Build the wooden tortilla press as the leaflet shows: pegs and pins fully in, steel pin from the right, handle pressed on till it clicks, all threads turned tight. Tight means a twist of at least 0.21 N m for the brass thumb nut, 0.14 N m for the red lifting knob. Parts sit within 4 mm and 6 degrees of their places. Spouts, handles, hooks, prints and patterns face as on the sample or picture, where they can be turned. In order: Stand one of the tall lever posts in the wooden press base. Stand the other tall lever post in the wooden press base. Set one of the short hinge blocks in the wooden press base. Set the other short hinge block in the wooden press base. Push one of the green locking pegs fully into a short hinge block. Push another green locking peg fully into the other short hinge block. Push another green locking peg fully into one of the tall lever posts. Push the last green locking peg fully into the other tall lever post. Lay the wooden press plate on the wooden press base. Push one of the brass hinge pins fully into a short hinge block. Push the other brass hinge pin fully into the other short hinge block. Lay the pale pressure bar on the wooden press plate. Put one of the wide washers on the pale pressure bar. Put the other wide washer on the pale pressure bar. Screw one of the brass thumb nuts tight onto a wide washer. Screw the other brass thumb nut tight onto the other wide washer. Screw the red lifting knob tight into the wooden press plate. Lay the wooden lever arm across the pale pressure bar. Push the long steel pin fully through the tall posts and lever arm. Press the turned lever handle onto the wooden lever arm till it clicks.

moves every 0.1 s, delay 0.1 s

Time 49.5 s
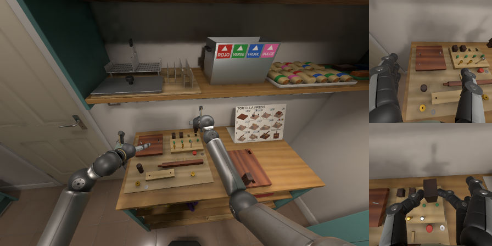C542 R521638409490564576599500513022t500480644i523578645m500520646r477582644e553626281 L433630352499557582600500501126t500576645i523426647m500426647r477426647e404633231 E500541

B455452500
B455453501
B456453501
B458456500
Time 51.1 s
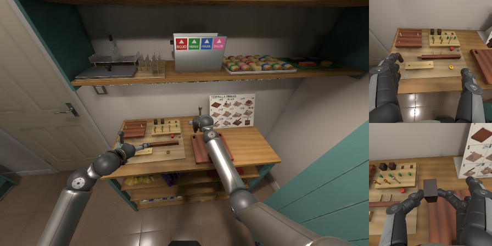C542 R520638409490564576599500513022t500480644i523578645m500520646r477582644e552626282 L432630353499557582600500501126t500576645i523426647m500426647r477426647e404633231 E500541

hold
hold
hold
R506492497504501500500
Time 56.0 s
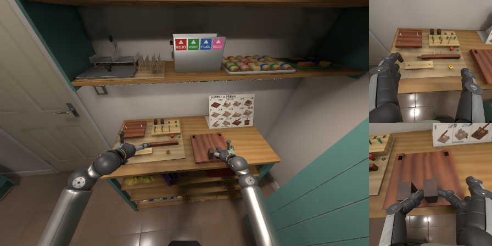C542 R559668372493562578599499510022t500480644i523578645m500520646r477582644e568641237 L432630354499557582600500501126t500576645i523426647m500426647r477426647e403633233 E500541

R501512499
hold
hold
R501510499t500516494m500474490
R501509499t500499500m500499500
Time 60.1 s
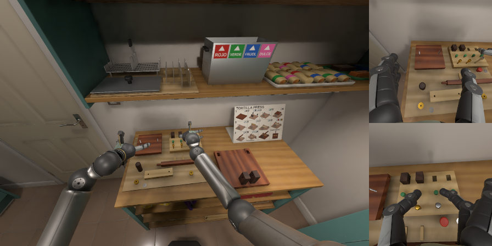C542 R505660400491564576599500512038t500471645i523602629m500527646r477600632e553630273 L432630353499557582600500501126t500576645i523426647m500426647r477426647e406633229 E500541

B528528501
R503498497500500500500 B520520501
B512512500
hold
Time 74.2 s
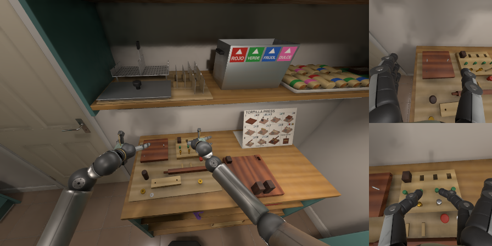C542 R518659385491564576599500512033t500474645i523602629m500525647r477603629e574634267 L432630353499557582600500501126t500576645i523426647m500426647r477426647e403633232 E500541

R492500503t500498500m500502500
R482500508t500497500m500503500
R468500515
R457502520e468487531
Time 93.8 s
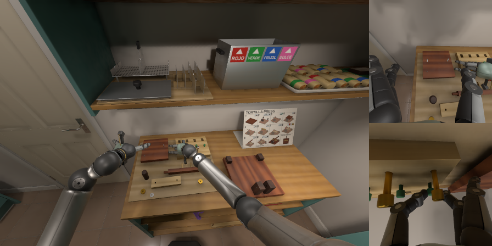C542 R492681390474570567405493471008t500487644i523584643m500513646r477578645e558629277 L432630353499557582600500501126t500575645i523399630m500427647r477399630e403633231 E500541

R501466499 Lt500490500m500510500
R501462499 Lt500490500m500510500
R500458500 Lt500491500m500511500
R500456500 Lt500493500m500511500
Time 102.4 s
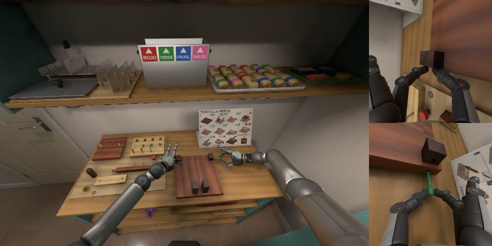C542 R565691373427558536500448585008t500487644i523584643m500513646r477578645e599610286 L483682365532564570506572431007t500513645i523397629m500489647r477399631e417637247 E500541

hold
Lt500501500
R497498498
R496498498
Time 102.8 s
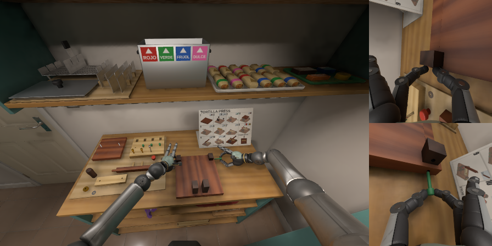C542 R565691373427558536500447585008t500487644i523584643m500513646r477578645e599610286 L483682365532564570506572431007t500513645i523397629m500489647r477399631e416637247 E500541

hold
Lt500502500
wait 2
R499499498500500501500
R499499499499500502500 Lt500501501
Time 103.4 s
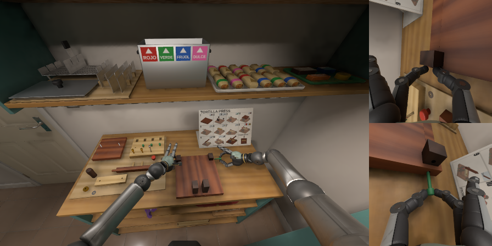C542 R564691373427558536500447585008t500487644i523584643m500513646r477578645e599611285 L483682365532564570506572431008t500514644i523397629m500489647r477399631e416637247 E500541

hold
R498498499 Lt500501501
R496499497
R496498498
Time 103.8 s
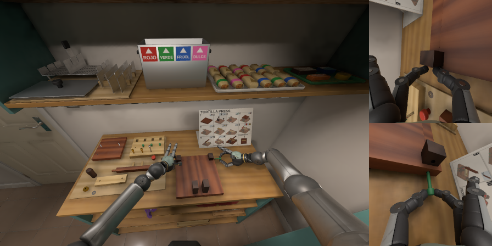C542 R564691373426557535501448586008t500487644i523584643m500513646r477578645e597609288 L483682365532564570506572431007t500513645i523397629m500489647r477399631e416637247 E500541

R495498498 Lt500502501
R494498498
R493498498
R492498498
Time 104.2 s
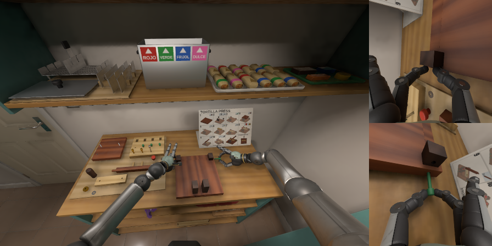C542 R563691373426557536501448586008t500487644i523584643m500513646r477578645e597611287 L482682365532564570506572431007t500513645i523397629m500489647r477399631e416637247 E500541

hold
hold
hold
Rt500518492i500504497m500467481
Rt500506497i500502499m500488495
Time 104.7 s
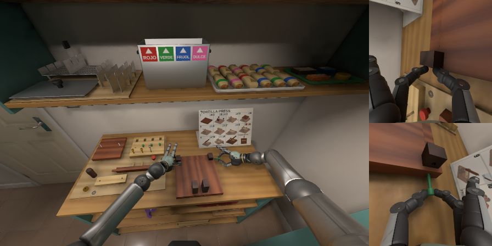C542 R562691373426557536501448585008t500487644i523584643m500513646r477578645e598611286 L482682365532564570506572431007t500513645i523397629m500489647r477399631e416637247 E500541

Rt500499500i500501500m500500501
Rm500501500
hold
Rt500499500m500500499 Lt500503501
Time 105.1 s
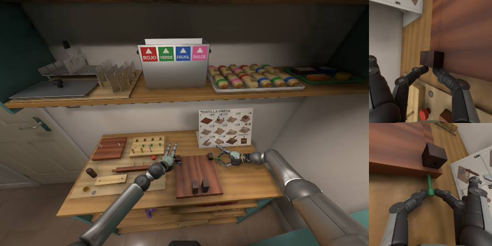C542 R562691373426557535501448585012t500485644i523584643m500515647r477578645e597611286 L482682365532564570506572431007t500513645i523397629m500489647r477399631e416637247 E500541

Rt500497500i500503498m500502499r500505498
Rt500496500m500503500
Rm500503500
Ri500507496r500508495
Ri500511492r500513491
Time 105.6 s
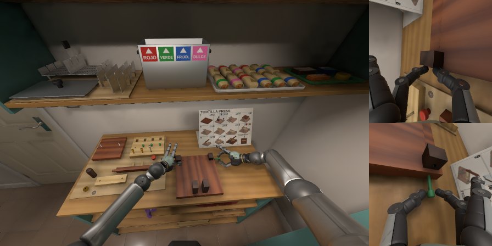C542 R562691373426557535501448586018t500481644i523586642m500518646r477582644e597611286 L483682365532564570506572431007t500513645i523397629m500489647r477399631e416637247 E500541

Ri500510492r500515490
R500498498t500499501i500509493r500513491
Ri500507494r500508493
R501498499i500505496r500504496
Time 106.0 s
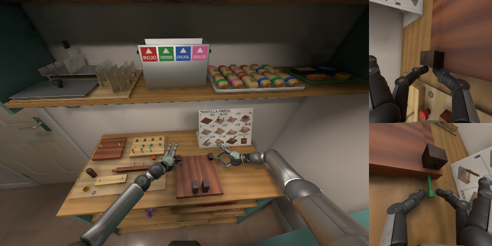C542 R562691373426557535501448586020t500480644i523597634m500519646r477598633e598611286 L483682365532564570506572431007t500513645i523397629m500489647r477399631e416637247 E500541

R503498499r500503497 Lt500503501
R505498499
R509499499i500501499r500504496
R511498501
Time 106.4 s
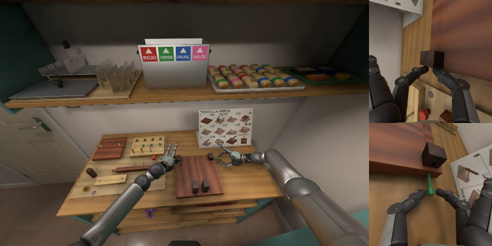C542 R563691373426557535501448586021t500480645i523602630m500519646r477599633e597610288 L483682365532564570506572431008t500514645i523397629m500489647r477399631e416637247 E500541

R509495503r500504496
R507492506r500504496
R503491507
R500490507
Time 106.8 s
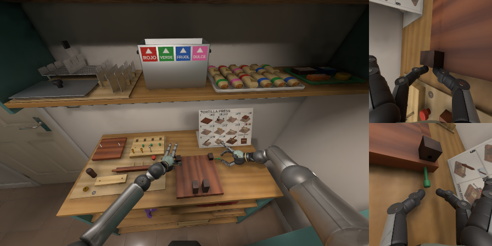C542 R568690375426557535501448585021t500480645i523603629m500519646r477598633e595603295 L483682365532564570506572431008t500514645i523397629m500489647r477399631e416637247 E500541

R498493504r500504496
hold
hold
hold
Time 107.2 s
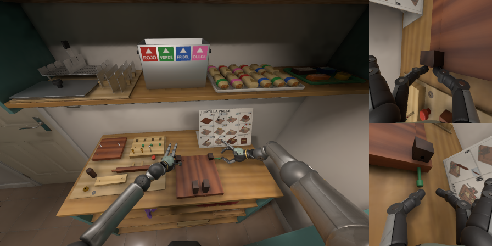C542 R568688377426557535501448585021t500480645i523603629m500519646r477598633e594601297 L483682365532564570506572431008t500514645i523397629m500489647r477399631e416637247 E500541

Rr500504496
hold
R498498497
hold
Rr500504496 Lt500504501
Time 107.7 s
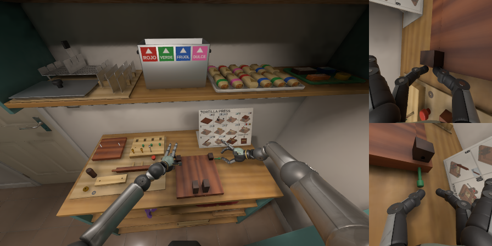C542 R568688377426557535501448586021t500480645i523603629m500519646r477598633e595601297 L483682365532564570506572431008t500514645i523397629m500489647r477399631e416637247 E500541

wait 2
R497498498 Lt500503501
R495498497r500504496e502503497
R493498497e505506493
R493497497e506507491
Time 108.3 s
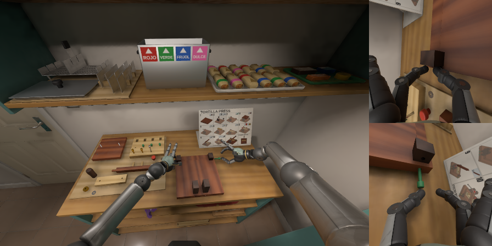C542 R567688377426557535501448586021t500480645i523603629m500519646r477597634e595602296 L483682365532564570506572431008t500514645i523397629m500489647r477399631e416637247 E500541

R491497497t500499500e504507492
R490498498r500504497
R488498498
R487498498
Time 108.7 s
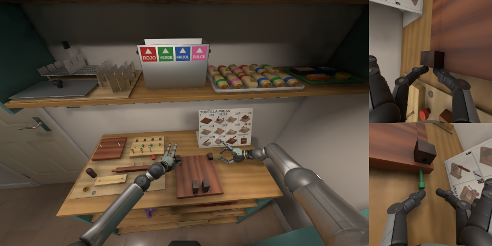C542 R566688377426558535500448586020t500481644i523603629m500519646r477597634e597604293 L482682365532564570506572431008t500514645i523397629m500489647r477399631e416637247 E500541

R487498497t500497501r500504496
R487497498
R487498498r500504497
R486498499t500497502r500502498
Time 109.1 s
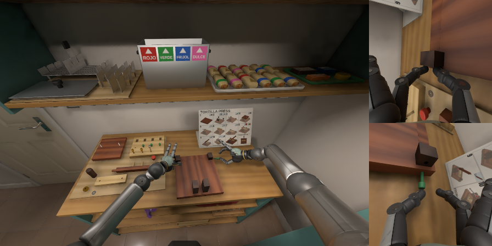C542 R564688376427558535500448586021t500480644i523603629m500519646r477599632e599607290 L482682365531564570506572431008t500514645i523397629m500489647r477399631e416637247 E500541

R485498499r500504497 Lm500499500
R483498498t500496502r500502498
R481498498t500494502r500501499
R480498498t500493503 Lt500503502
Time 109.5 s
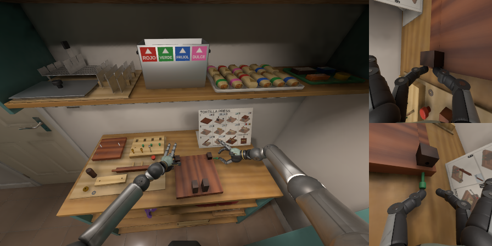C542 R562688376427559536500448585019t500482644i523603629m500519646r477603629e599609288 L481682365531565570506572431008t500514645i523397629m500488647r477399631e415637247 E500541

R499498499500500500500t500492503r500502498 L499499499500500500500
R500498499500500501500
hold
R498499498500500501500t500501500
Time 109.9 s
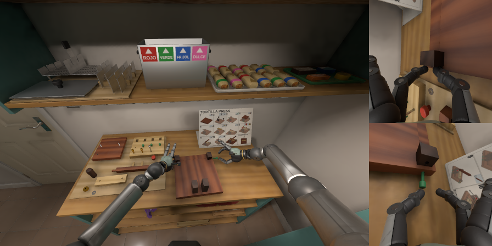C542 R563687377427559536500448585024t500477646i523603629m500519646r477601631e599608288 L481682364530565570506572431008t500514645i523397629m500488647r477399631e415637247 E500541

hold
Rt500503499
R499498499500500501500
R501497501
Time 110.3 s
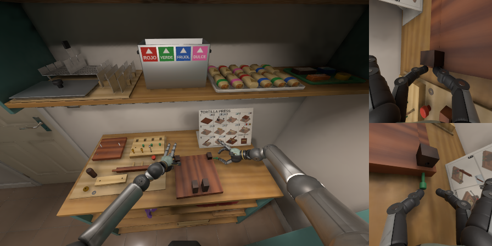C542 R563688376427558535500448585023t500478646i523603629m500519646r477601631e599608288 L481682364531565570506572431008t500514645i523397629m500488647r477399631e416637247 E500541

R503496503
R503497502
hold
Lt500503500
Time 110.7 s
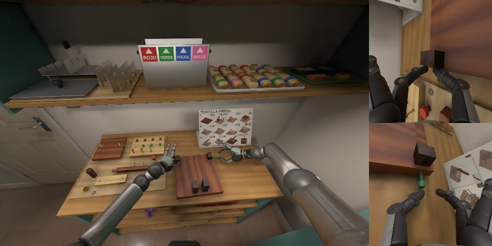C542 R564687378426557535501448585022t500479645i523603629m500519646r477601631e597605293 L481682364531565570506572431008t500514645i523397629m500488647r477399631e416637247 E500541

hold
hold
hold
R497498497
R495498496
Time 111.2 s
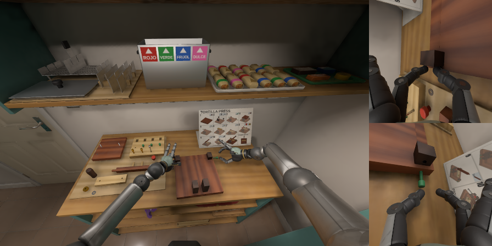C542 R564687378426558535501448585022t500479645i523603629m500519646r477601631e597605293 L481682364531565570506572431009t500514645i523397629m500488647r477399631e416637247 E500541

R494498497
R494498499
R492498500 Lt500502501
R491499501
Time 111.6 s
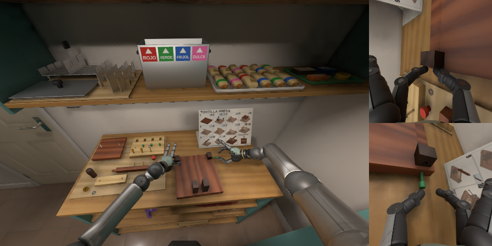C542 R563687378426558535500448586021t500479645i523603629m500519646r477601631e597606291 L481682364530565570506572431009t500514645i523397629m500488647r477399631e415637247 E500541

R489499501
R488498501
R488498500 L501500500
R487498499
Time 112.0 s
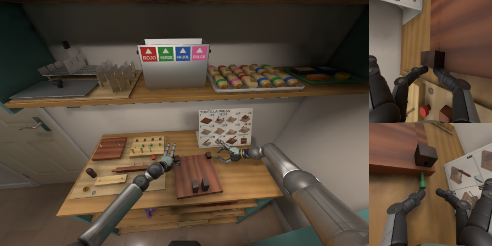C542 R561687378427558535500448586021t500480644i523603629m500519646r477601631e597606292 L480682364530565570506572431009t500514645i523397629m500488646r477399631e415637247 E500541

R486498499
R485498499t500498501 Lt500501501
R483498499
R482498498t500496502
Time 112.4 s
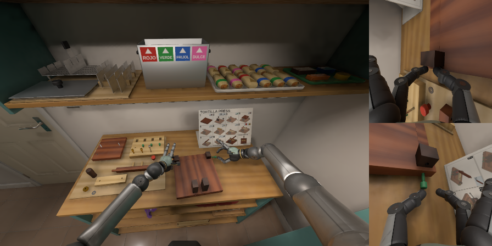C542 R560688378427559536500448586019t500482644i523603629m500519646r477601631e597608290 L479682364530565570506572431009t500514645i523397629m500488646r477399631e415637247 E500541

R480498498t500495502
R479498497t500493503
R499498499500499502500t500492503 L499499499500500500500
Rt500490504
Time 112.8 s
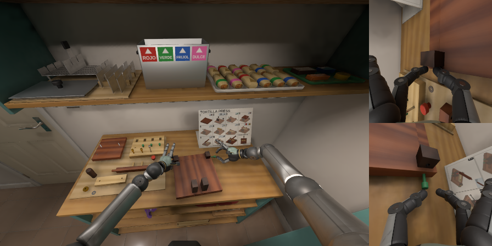C542 R559688378427559536500448585016t500484643i523603629m500519646r477601631e597609288 L478682364529565570506572431009t500514645i523397629m500488646r477399631e414636247 E500541

R500499501500501500500 Lt500501501m500500501
R498499498t500499500 Lt500500501
Rt500503499 Lm500501500
hold
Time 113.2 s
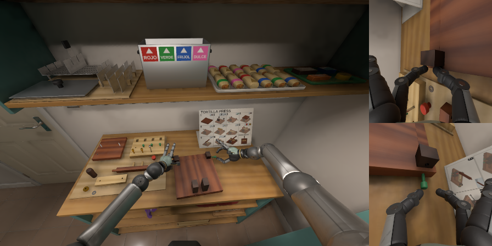C542 R560688378427559535500448586025t500476646i523603629m500519646r477601631e597607290 L479682364529565570506572430009t500514645i523397629m500487647r477399631e415636246 E500541

R501497499500500502500 Lt500501500
R503497500 Lm500500499
R504496502
R501495502
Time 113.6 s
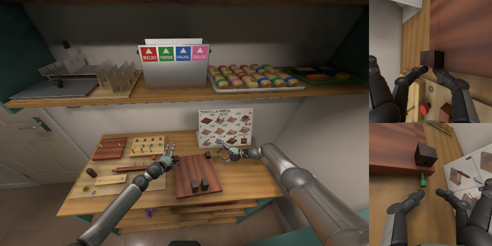C542 R561687379426557535501448586022t500479645i523603629m500519646r477601631e595605293 L479682364529565570506572431008t500514645i523397629m500488647r477399631e415636246 E500541

R499494501 Lt500501500
hold
R499497498
hold
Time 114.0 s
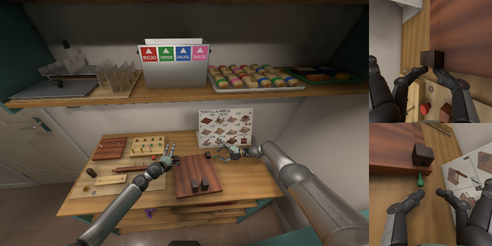C542 R561686380426557535501448586022t500479645i523603629m500519646r477601631e594603296 L479682364529565570506572431009t500514645i523397629m500488646r477399631e415637246 E500541

hold
R497498498 Lt500500499
R495499498
R494499497
R493499497
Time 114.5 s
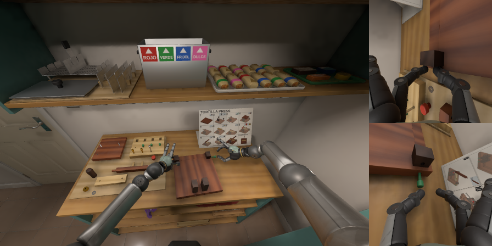C542 R561686380426557535501448586022t500479645i523603629m500519646r477601631e594603296 L479682364529565570506572430008t500514645i523397629m500488646r477399631e415636246 E500541

R494499498
R492500499
R490500499 Lt500500501
R488500499 Lt500497499i500501501m500505498r500499499
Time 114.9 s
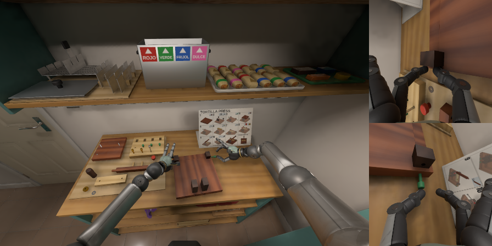C542 R559687380426558535501448586020t500480644i523603629m500519646r477601631e593604295 L479682364529565570506572431008t500514644i523397629m500488646r477399631e414637246 E500541

R486499498t500497501 Lt500492497i500506505m500513495r500502501
R485498498 Lm500512495r500505504
R485498497t500496502 Lt500501501i500498499m500495502r500496496
R485498496t500495502
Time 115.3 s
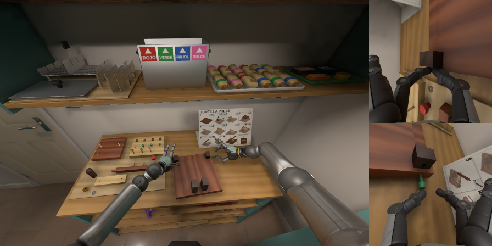C542 R557687380427558535500448586019t500482644i523603629m500519646r477601631e593606293 L478682364529566570506571430000t500512644i523402633m500497643r477404634e414636246 E500541

R485498496t500494502 Lt500503501
R484497497 Lt500502501
R483497496t500493503 Lr500496496
R481497496t500492503 Lm500496502
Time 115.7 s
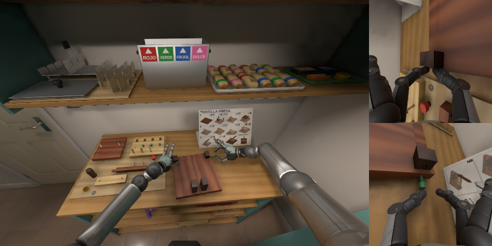C542 R556688380427559536500448586018t500482644i523603629m500519646r477601631e594608291 L477682364528566570506571430005t500513644i523398629m500491645r477401632e414636246 E500541

R480497496 Lt500502502
R499498498500500501500t500490503 L499499499500500500500m500495502
Rt500490504
Lt500502501m500495502
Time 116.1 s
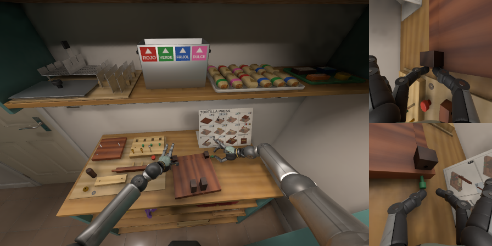C542 R555687380427559536500448585020t500481644i523603629m500519646r477601631e595609290 L477682364528566570505571430006t500513645i523398629m500490646r477401633e414636246 E500541

R498499498500500501500t500501499 Lt500501500
R500498498t500504498
Rt500505498 Lm500498501
R499498498500500501500 Lt500501500
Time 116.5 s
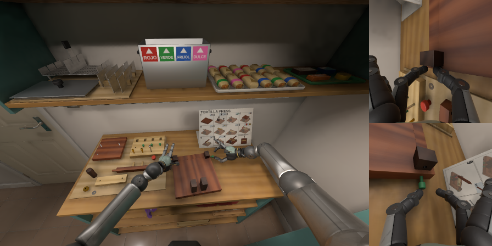C542 R556687380427558536500448585025t500476646i523603629m500519646r477601631e594608292 L477682364528566570506571430009t500514645i523398629m500487647r477401633e414636246 E500541

R497498499t500503499
R495498499t500503499
R493497499 Lt500501500m500499500
R492497498t500503499
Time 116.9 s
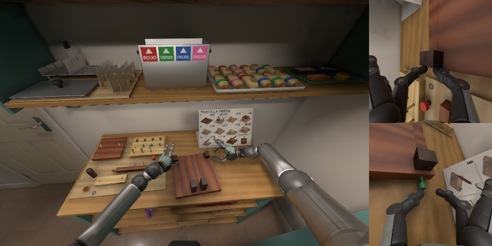C542 R556688380426558535501448585023t500478645i523603629m500519646r477601630e594607292 L477682364528566570506571430010t500514645i523398629m500487647r477401633e414636246 E500541

R490497498
R488497498t500503500 Lm500499500
R487496499 Lm500500501
R485496499 Lm500500501
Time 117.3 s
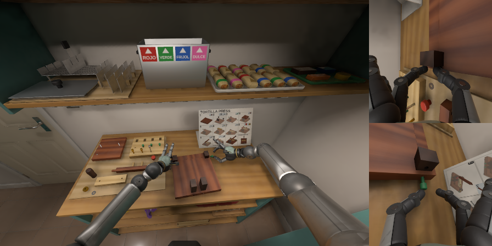C542 R554688380427558536500448585021t500480644i523603629m500519646r477601630e594609290 L476682364527566570506571430010t500514645i523398629m500487647r477401633e414636246 E500541

R484496499
R483496498t500500501 Lt500500499
R481495498t500499501 Lt500499499
R480495498t500498501
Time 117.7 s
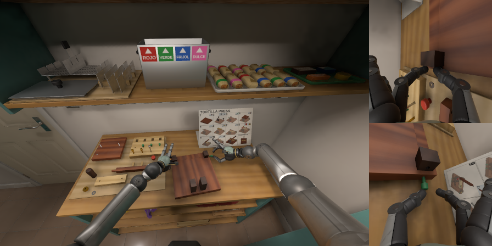C542 R553688380427559536500448585018t500482644i523603629m500519646r477601630e594610289 L475681364527566570506571430009t500515645i523398629m500488646r477401633e413636245 E500541

R479495498t500496502
R478495498 Lt500498500m500498501
R477495497t500494502
R476495497t500493503
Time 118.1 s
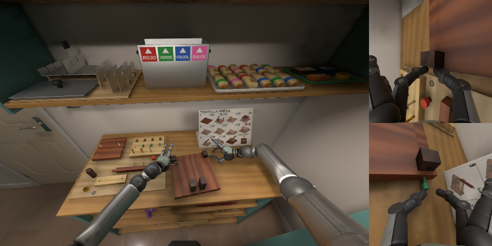C542 R552688380428559536500448585017t500483644i523603629m500519646r477601630e594611288 L474682364526566570506571430009t500515645i523398629m500488646r477401633e413636245 E500541

R476496498t500492503
R492500500t500495502 Lm500500501
hold
R495500498 Lm500500501
